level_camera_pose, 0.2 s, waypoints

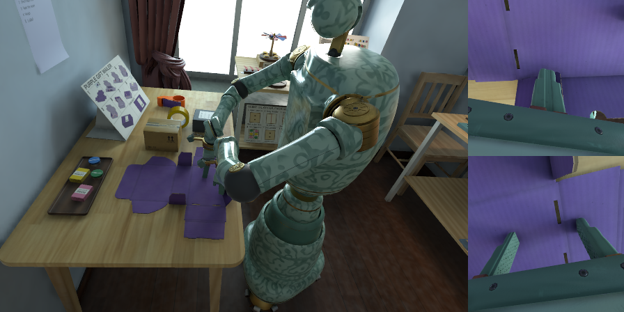R -44 761 872, -11 99 -1, -4 0 100, 82. L 31 737 718, 0 100 1, 24 -1 97, 0. Base. Camera 1516, 7 61 79, 99 -11 0
R489690468489599499496500600082 L508684430500600501524499597000 B500500500

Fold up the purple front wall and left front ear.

R489692468489599499496501600082 L501683430501600501511499599011
